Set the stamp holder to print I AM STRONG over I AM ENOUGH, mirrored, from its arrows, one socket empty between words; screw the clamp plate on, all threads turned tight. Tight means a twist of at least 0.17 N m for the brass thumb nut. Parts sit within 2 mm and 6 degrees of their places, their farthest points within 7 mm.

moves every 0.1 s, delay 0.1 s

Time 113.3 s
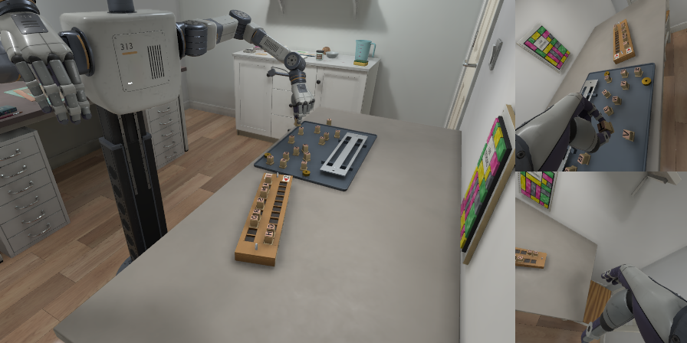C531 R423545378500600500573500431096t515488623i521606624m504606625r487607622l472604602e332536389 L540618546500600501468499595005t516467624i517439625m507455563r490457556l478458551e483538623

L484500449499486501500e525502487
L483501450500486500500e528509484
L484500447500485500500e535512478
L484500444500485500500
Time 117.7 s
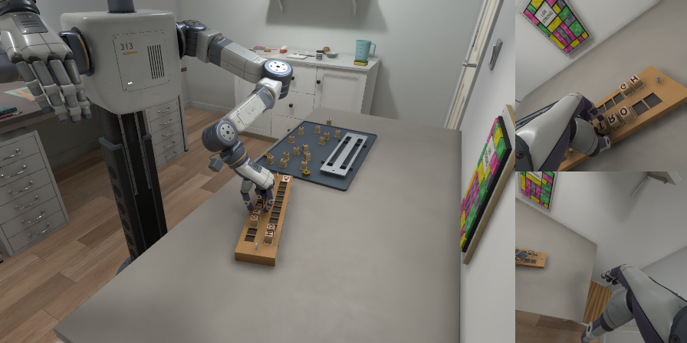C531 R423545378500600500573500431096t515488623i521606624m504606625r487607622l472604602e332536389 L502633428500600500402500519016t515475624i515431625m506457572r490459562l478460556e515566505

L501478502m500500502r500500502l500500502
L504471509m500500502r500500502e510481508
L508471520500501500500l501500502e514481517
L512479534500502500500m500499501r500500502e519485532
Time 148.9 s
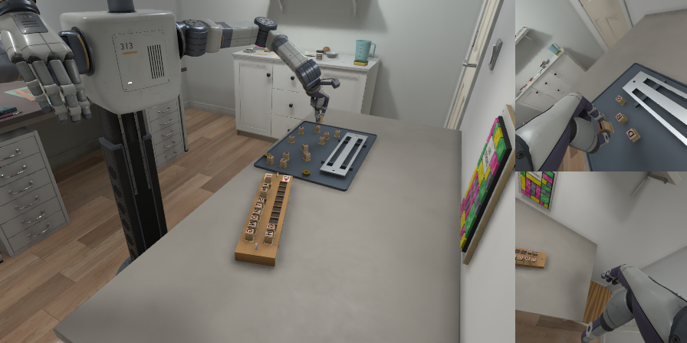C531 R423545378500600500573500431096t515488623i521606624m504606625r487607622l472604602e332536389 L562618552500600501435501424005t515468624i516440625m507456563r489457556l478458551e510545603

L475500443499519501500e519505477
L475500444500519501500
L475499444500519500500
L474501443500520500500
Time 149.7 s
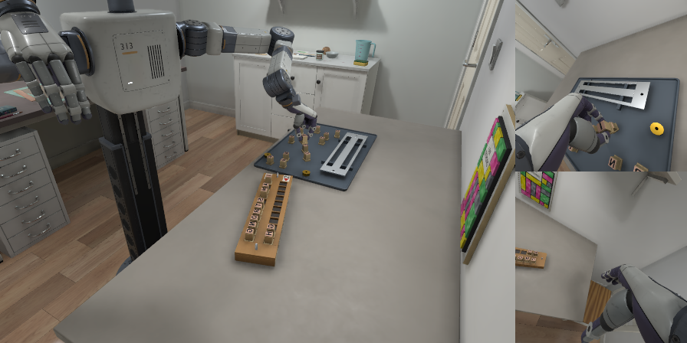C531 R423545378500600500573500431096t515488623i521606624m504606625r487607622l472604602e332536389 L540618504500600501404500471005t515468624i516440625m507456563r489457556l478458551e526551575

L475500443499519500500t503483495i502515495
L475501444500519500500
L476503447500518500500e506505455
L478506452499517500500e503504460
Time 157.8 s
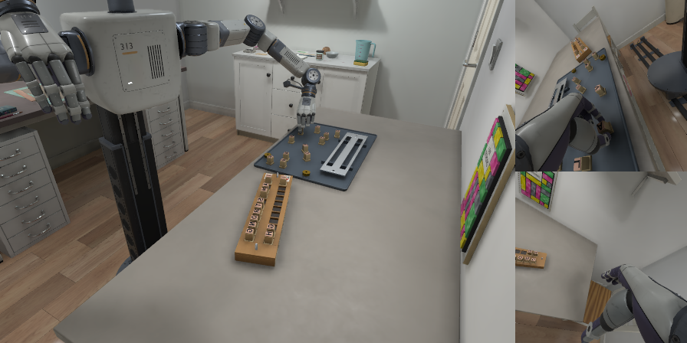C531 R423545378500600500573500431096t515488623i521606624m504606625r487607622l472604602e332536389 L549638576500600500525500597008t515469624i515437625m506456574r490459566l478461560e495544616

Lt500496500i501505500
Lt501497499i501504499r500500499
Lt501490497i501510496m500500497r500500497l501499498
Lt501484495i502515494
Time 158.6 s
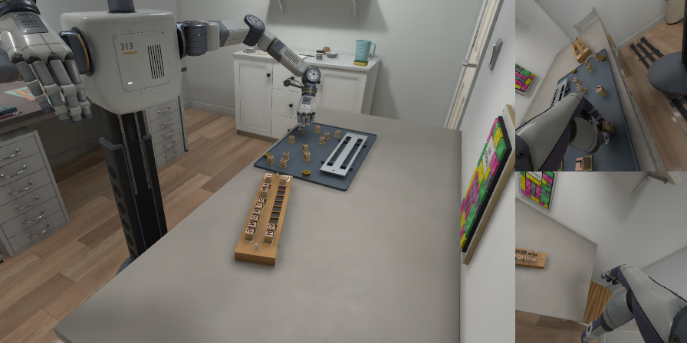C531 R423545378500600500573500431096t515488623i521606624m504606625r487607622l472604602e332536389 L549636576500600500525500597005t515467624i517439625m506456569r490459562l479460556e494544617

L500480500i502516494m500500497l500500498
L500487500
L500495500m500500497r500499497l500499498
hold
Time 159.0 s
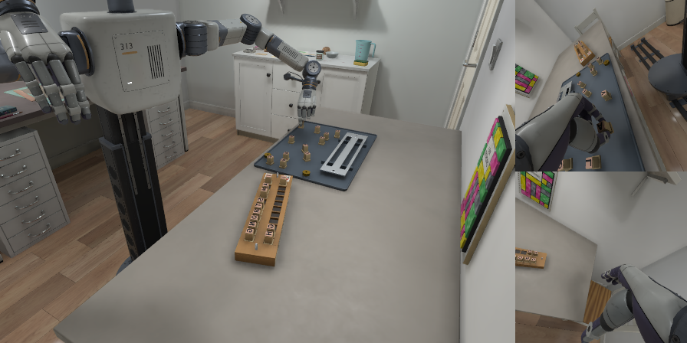C531 R423545378500600500573500431096t515488623i521606624m504606625r487607622l472604602e332536389 L549630576500600500525500597005t515467624i516439625m506456566r490459559l478460554e491543619

Lm500500497l500499498
hold
Lt503484495m500499498r500499498l500499498
hold
hold
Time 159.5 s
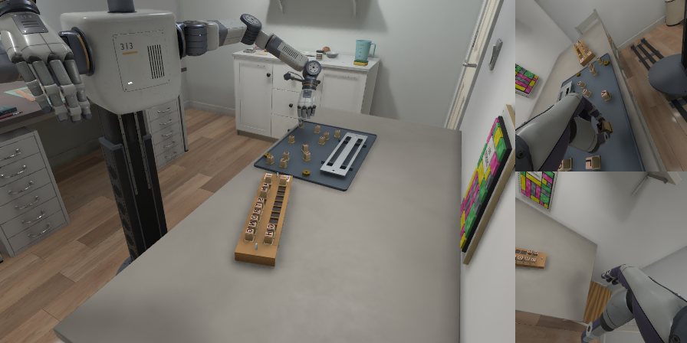C531 R423545378500600500573500431096t515488623i521606624m504606625r487607622l472604602e332536389 L549630576500600500525500597005t515467624i516439625m506455563r490458556l478458551e491543619

L500490499
L499480497500499500500
L497474489500495500500
L494474477500491500500
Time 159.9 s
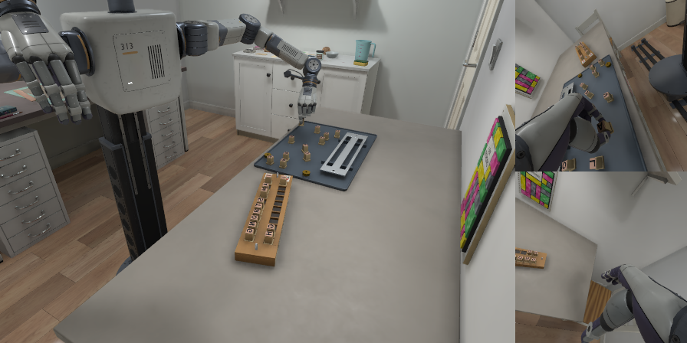C531 R423545378500600500573500431096t515488623i521606624m504606625r487607622l472604602e332536389 L549625575500600500523500597005t516467624i516439625m506455562r490458556l478458550e488542621

L491482462500486500500
L488490450500481500500e493499504
L487496442500478500500
L486499441499477500500
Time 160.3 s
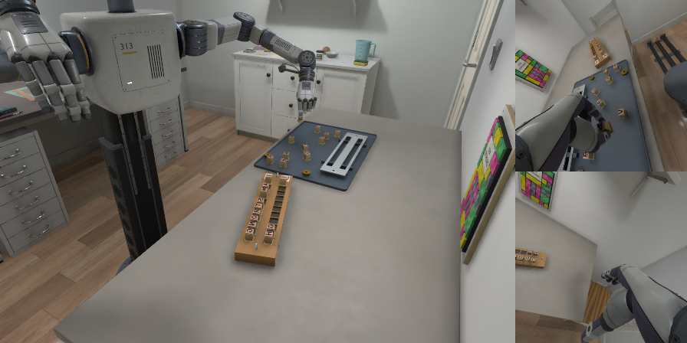C531 R423545378500600500573500431096t515488623i521606624m504606625r487607622l472604602e332536389 L545618558500600501501499600005t516467624i516439625m506455562r490458556l478458550e485541623

L487500446499478500500
L488500451500480500500
L489500454500482500500
L489500456499483500500
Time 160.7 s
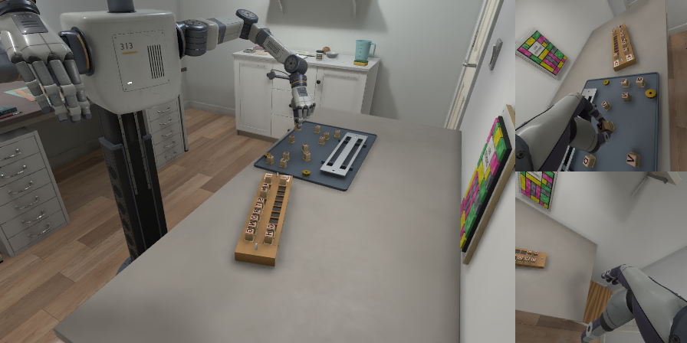C531 R423545378500600500573500431096t515488623i521606624m504606625r487607622l472604602e332536389 L539618535500600501470499596005t516467624i516439625m506455562r490458556l478458550e491538619

L490500458499483500500
L490500457499483500500
L490500454500482500500
L489500450500480500500
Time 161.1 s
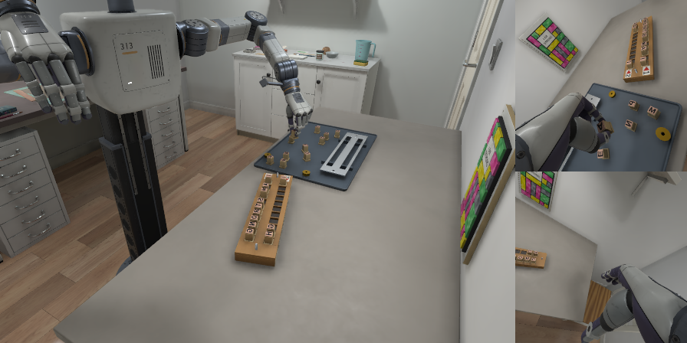C531 R423545378500600500573500431096t515488623i521606624m504606625r487607622l472604602e332536389 L534618516500600500448500586005t516467624i516439625m506455562r490458556l478458550e503542610

L489500445500478500500
L488499441499476499500
L486500439499476499500
L486500440500476500500
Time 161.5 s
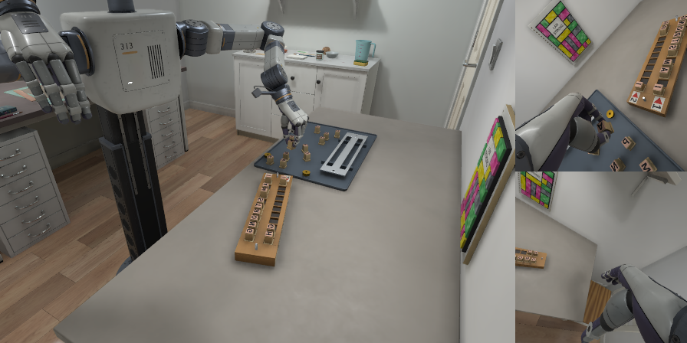C531 R423545378500600500573500431096t515488623i521606624m504606625r487607622l472604602e332536389 L529618492500600500424500565005t516467624i516439625m506455562r490458556l478458550e521552586

L486500440500476500500
L486500439500476500500
L486503443501478500500e508515414
L487507449501481500500e500509424
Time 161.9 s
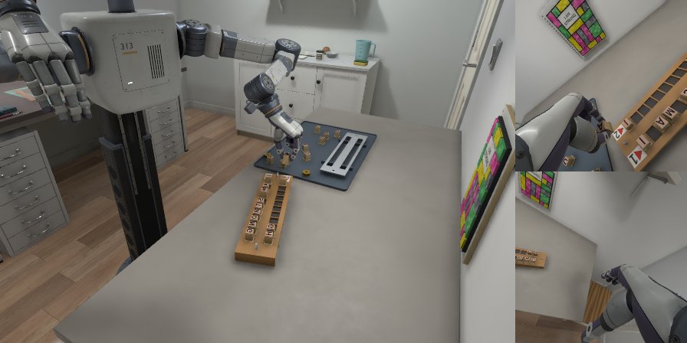C531 R423545378500600500573500431096t515488623i521606624m504606625r487607622l472604602e332536389 L523618467500600499406500534005t516467624i516439625m506455562r490458556l478458550e528561550

L490514462500485499500e495510444
L493522476500490500500
L497525489500495500500
L500523496
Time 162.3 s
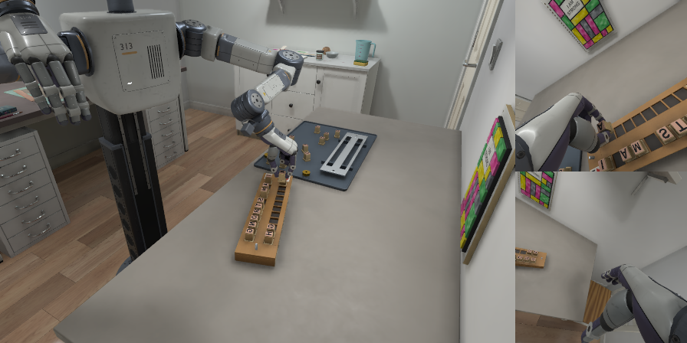C531 R423545378500600500573500431096t515488623i521606624m504606625r487607622l472604602e332536389 L519625452500600500401500515005t516467624i516439625m506455562r490458556l478458550e526567532

L500516500
L499509500
L500504500
hold
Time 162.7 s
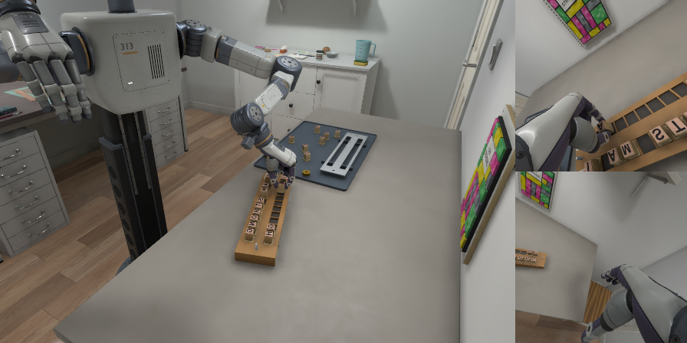C531 R423545378500600500573500431096t515488623i521606624m504606625r487607622l472604602e332536389 L519631452500600500401500515005t516467624i516439625m506455562r490458556l478458550e525569532

hold
hold
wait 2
L500501500500501500500
L499503499500502500500
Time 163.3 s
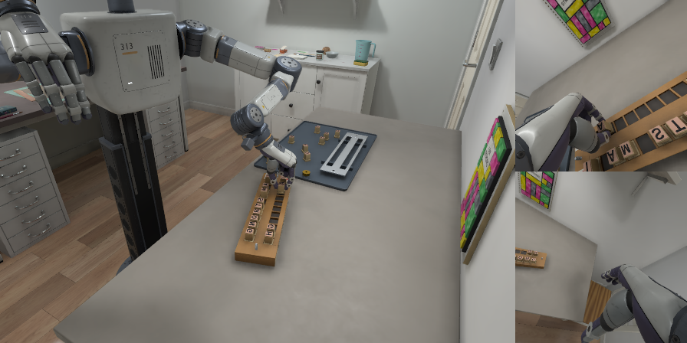C531 R423545378500600500573500431096t515488623i521606624m504606625r487607622l472604602e332536389 L519631452500600500401500516005t516467624i516439625m506455562r490458556l478458550e525569532

L499505499500503500500
L500506500
L501505501
L500503500
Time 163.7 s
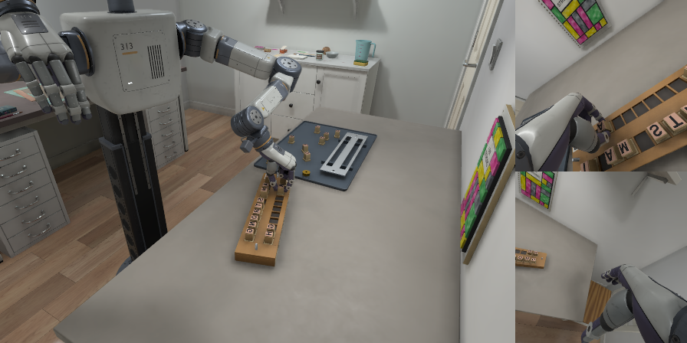C531 R423545378500600500573500431096t515488623i521606624m504606625r487607622l472604602e332536389 L519634452500600500402500518005t516467624i516439625m506455562r490458556l478458550e525570533

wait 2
Lt502489497i501510497r500499500
Lt500498499i500502499r500499500
Lt500502500i500498500r500501500
Lt500504500i500497500r500501500
Lt500506500i500495500m500500501r500501501l500500501
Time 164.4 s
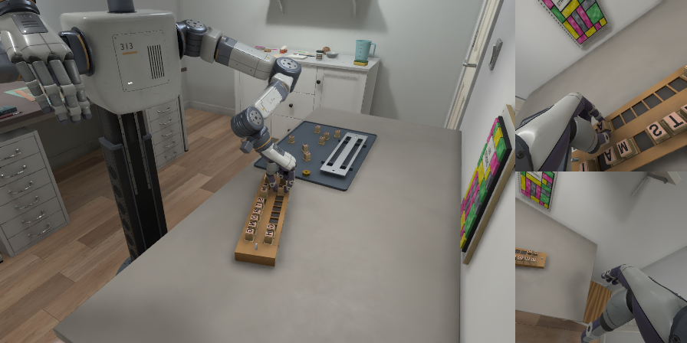C531 R423545378500600500573500431096t515488623i521606624m504606625r487607622l472604602e332536389 L519634452500600500402500518008t516469624i516437625m506455562r490458556l478458550e525570533

Li500494500m500502504r500500504l500502504
Li499496500m500501506r500501503l501503504
Lm500500506r500501506l501501503
L500497500m500500506
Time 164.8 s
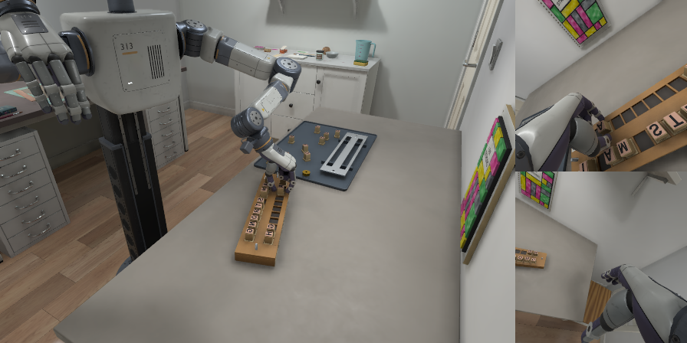C531 R423545378500600500573500431096t515488623i521606624m504606625r487607622l472604602e332536389 L519634452500600500402500518015t516474624i516432625m506456567r490459559l478461554e525570533

L500488500m500500502l500500502
L500478502500502500500m500500502r500500502e504488503
L500471507500507500500m500500502r500500502l500500502e507481511
L499471515500514500500r500500502e509479525
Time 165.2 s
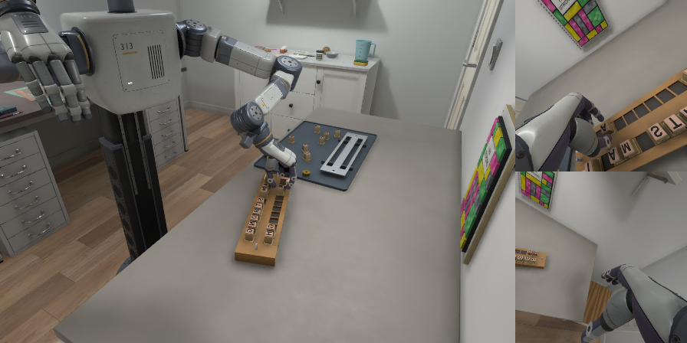C531 R423545378500600500573500431096t515488623i521606624m504606625r487607622l472604602e332536389 L519628452500600500402500521016t515474624i515431625m506456571r490460564l478460556e527566535

L498478524500524500500m500500502r500500502l500500502e508481543
L497488532500532500500m500500502e505481558
L497495536500536501500
L496499538500538501500l501500501
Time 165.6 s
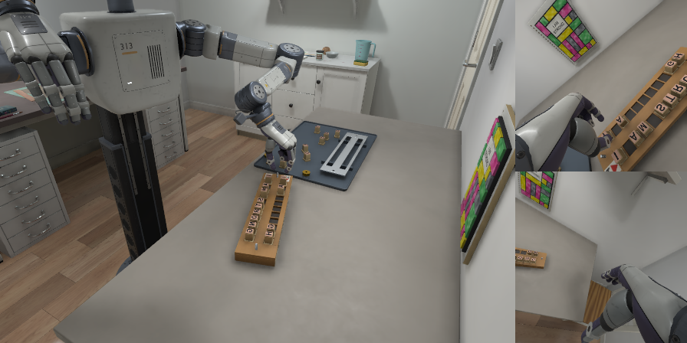C531 R423545378500600500573500431096t515488623i521606624m504606625r487607622l472604602e332536389 L518619463501600500417500555016t516474624i515431625m506456574r490460566l478460558e529557557

L495500537500538500500
L496500537500538500500
L496500535500536501500
L497500533500534501500e482482543
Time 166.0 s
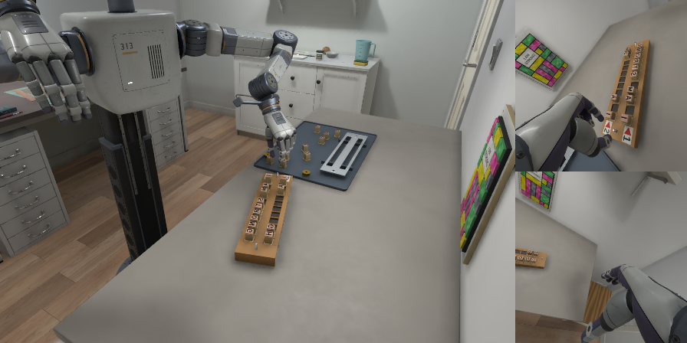C531 R423545378500600500573500431096t515488623i521606624m504606625r487607622l472604602e332536389 L516619479501600501459500591016t516474624i515431625m506456574r490460566l479460559e522551583

L498501531500532501500e484484533
L499500529500530501500
L498500528500530500500
L497501528500530500500
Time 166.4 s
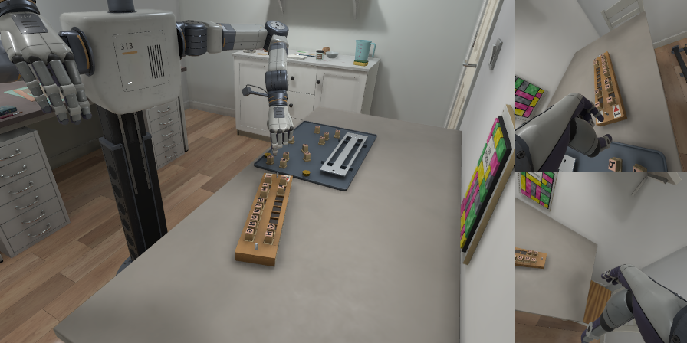C531 R423545378500600500573500431096t515488623i521606624m504606625r487607622l472604602e332536389 L515619492500600500503500600016t516474624i515431625m506456574r490460566l479460559e516546595

L497501528500530500500
L497505528500530500500
L497512527500530501500
L498519521500523501500
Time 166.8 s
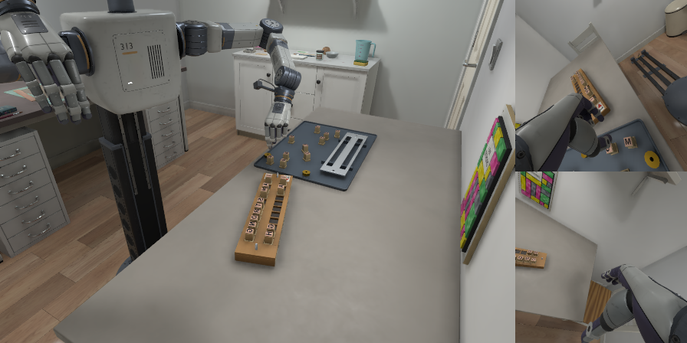C531 R423545378500600500573500431096t515488623i521606624m504606625r487607622l472604602e332536389 L514621504501600500545500589016t516474624i515431625m506456574r490460566l479460559e512546599

L498523513500514500500
L499520506500507500500
L500513502
L500506500
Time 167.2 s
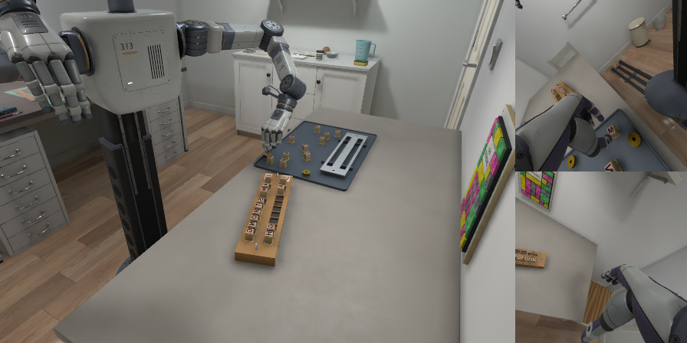C531 R423545378500600500573500431096t515488623i521606624m504606625r487607622l472604602e332536389 L513629509500600500561500579016t516474624i515431625m506456574r490460566l479460559e514547598

hold
hold
hold
hold
L500506499500499500500
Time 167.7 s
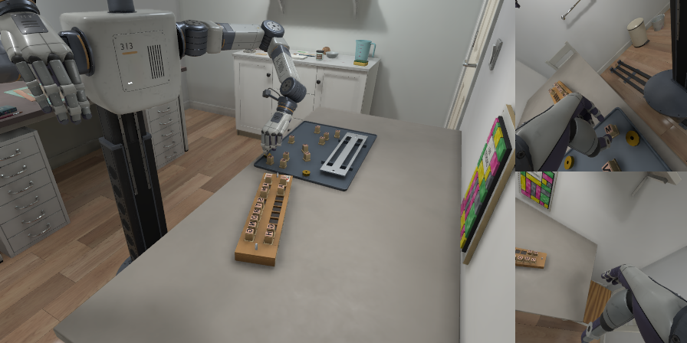C531 R423545378500600500573500431096t515488623i521606624m504606625r487607622l472604602e332536389 L513630509500600500561500579016t516474624i515431625m506456574r490460566l479460559e514547598

L500511499
L500515499
L500515500
L500513500
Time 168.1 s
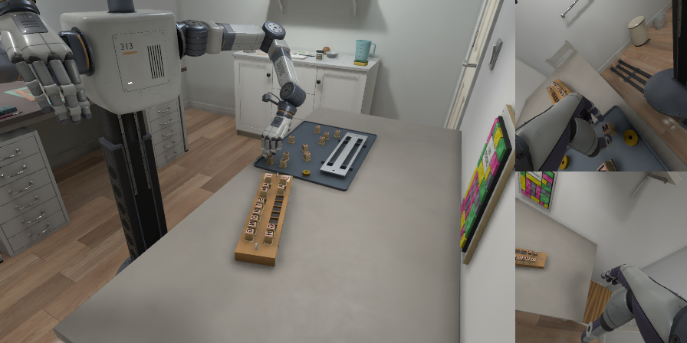C531 R423545378500600500573500431096t515488623i521606624m504606625r487607622l472604602e332536389 L513636509500600500560500580016t516474624i515431625m506456574r490460566l479460559e515549596

L500509500
hold
hold
L500500500
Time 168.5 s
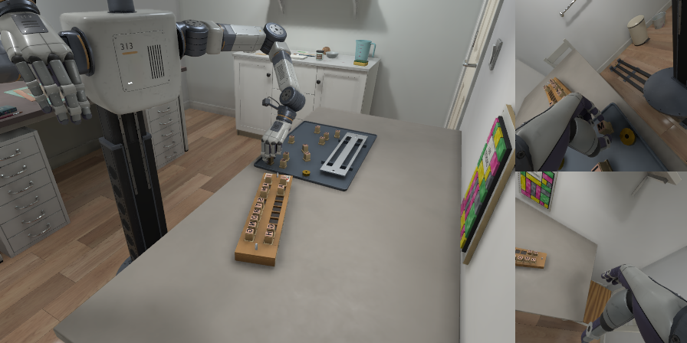C531 R423545378500600500573500431096t515488623i521606624m504606625r487607622l472604602e332536389 L513638509500600500560500580016t516474624i515431625m506456574r490460566l479460559e516550595

Lt500496500i500504500
hold
Li500505500
Lt499497500i500505500
Lt499497500i500505500
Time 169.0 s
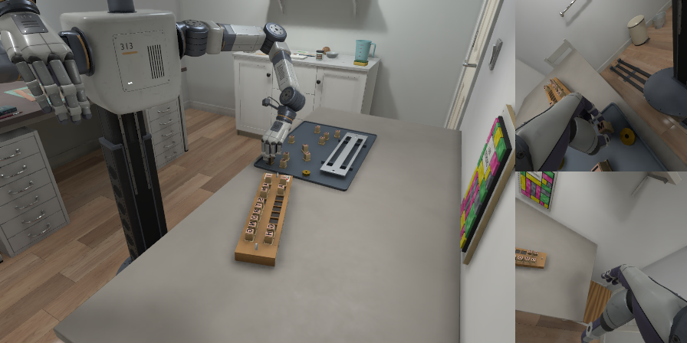C531 R423545378500600500573500431096t515488623i521606624m504606625r487607622l472604602e332536389 L513638509500600500560500580009t515470624i515437625m506456574r490460566l479460559e516550595

Li501505500
Lt500501500i500502500
Lt501494498i501507497m500500499r500500499
Lt502487496i502512495m500500497r500500497l500500497
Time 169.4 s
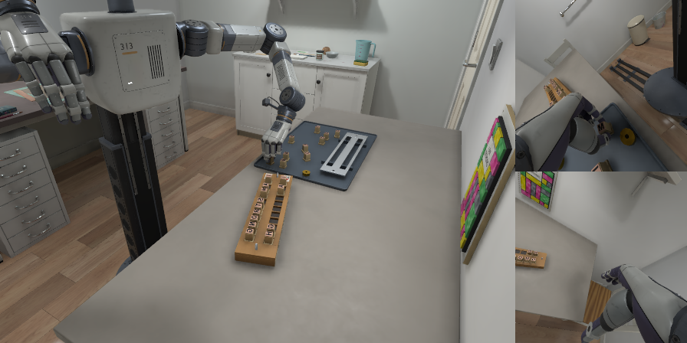C531 R423545378500600500573500431096t515488623i521606624m504606625r487607622l472604602e332536389 L513638509500600500560500580007t515470624i516440625m506456574r490460566l479460559e516550595

Lt502483494i503515494
L500497500t502484495m500500497r500500497
L500492500i502514495m500500497r500500497l501499498
L500485500m500500497l501499498
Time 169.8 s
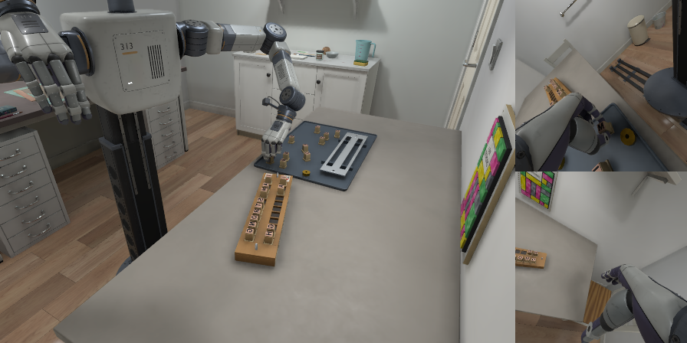C531 R423545378500600500573500431096t515488623i521606624m504606625r487607622l472604602e332536389 L513637509500600500560500580005t515468624i516441625m507456570r490460562l479460556e515549595

L500480500m500500497r500500497l500499498
L500483500
L500491500m500500497r500500497l500500498
hold
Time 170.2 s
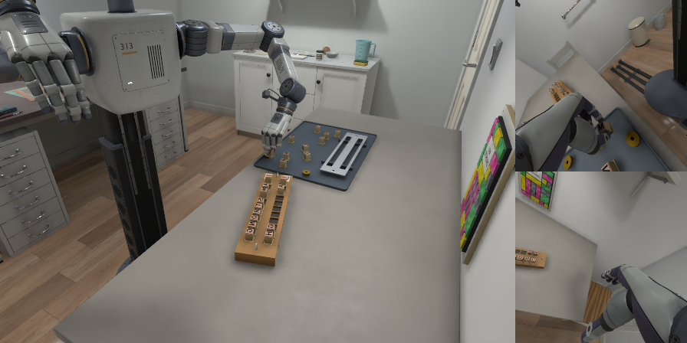C531 R423545378500600500573500431096t515488623i521606624m504606625r487607622l472604602e332536389 L513630509500600500560500580005t515468624i516441625m507456567r491460559l479459553e514548598

Lm500500497r499499498l500499498
hold
Lm500499498l500499499
Lm500499498r500499499
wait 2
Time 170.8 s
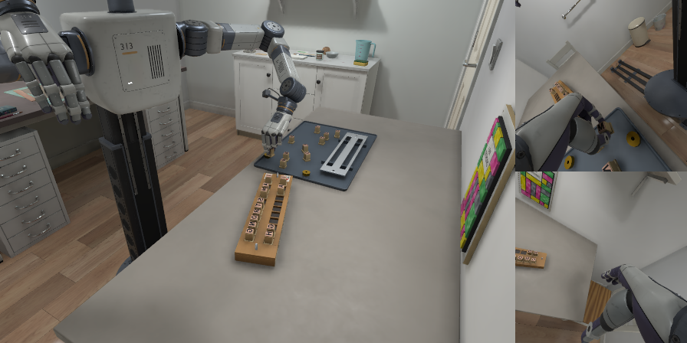C531 R423545378500600500573500431096t515488623i521606624m504606625r487607622l472604602e332536389 L513630509500600500560500580006t515468624i516441625m507455563r490458556l478458551e514548598

L500490499r500498499
L500479497500501500500
L501474487500506500500e507495492
L502475475500512500500e517496476
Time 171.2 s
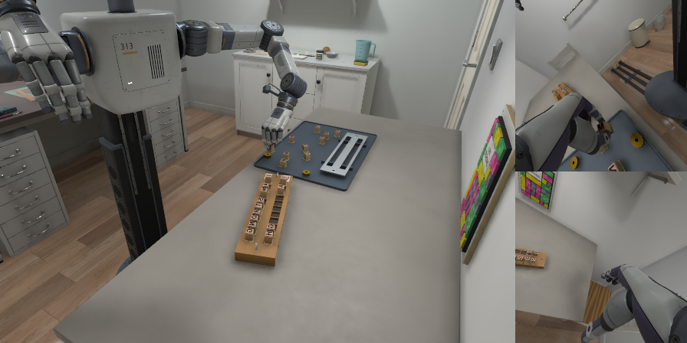C531 R423545378500600500573500431096t515488623i521606624m504606625r487607622l472604602e332536389 L513623507500600500563500577006t515468624i516441625m507455563r490457556l478458551e514546597

L504482459500520500500
L504491446501527500500
L504497439501530500500
L504499437500531500500
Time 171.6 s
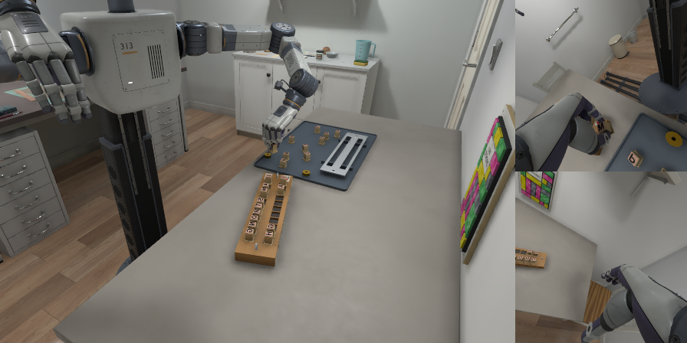C531 R423545378500600500573500431096t515488623i521606624m504606625r487607622l472604602e332536389 L515618486500600501587500550006t515468624i516441625m507455563r490457556l478458551e527548571

L504500437499531500500e514506412
L504500438500531499500e504505411
L504502440500530499500e494507412
L504506443500528500500e484508417
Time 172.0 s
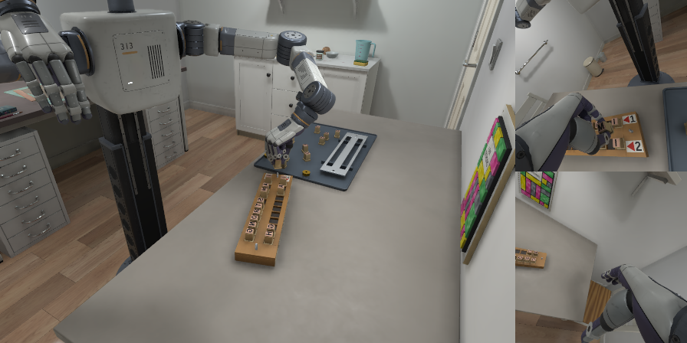C531 R423545378500600500573500431096t515488623i521606624m504606625r487607622l472604602e332536389 L517618459500600500600500507006t515468624i516441625m507455563r490457556l478458551e529551534

L503514456500522500500e481509431
L501521471500514499500
L501525486499507499500
L501523495499503499500
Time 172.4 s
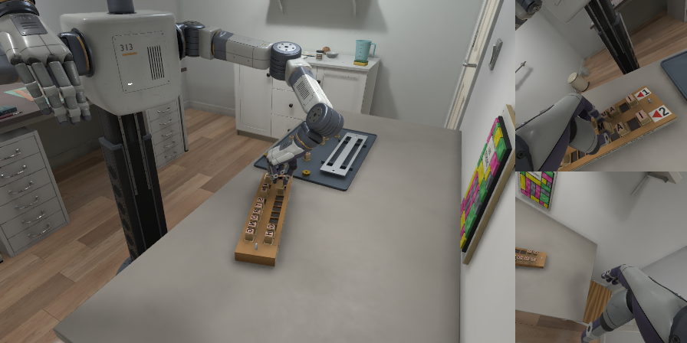C531 R423545378500600500573500431096t515488623i521606624m504606625r487607622l472604602e332537388 L517626445499600500599501483006t515468624i516441625m507455563r490457556l478458551e522556511

L502518500
L501511500
hold
hold
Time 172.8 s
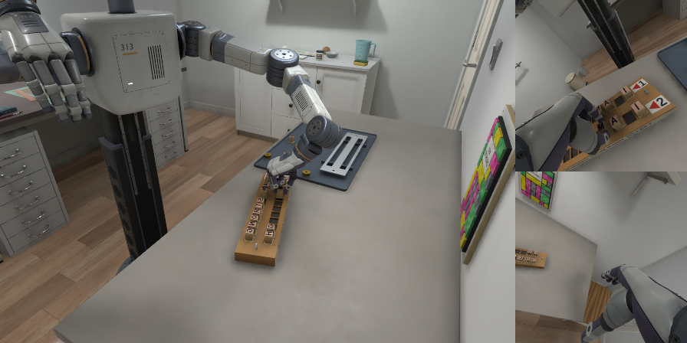C531 R423545378500600500573500431096t515488623i521606624m504606625r487607622l472604602e332537388 L518631445500600500598500482006t515468624i516441625m507455563r490457556l478458551e521559510

hold
hold
hold
L500501500
L499504500
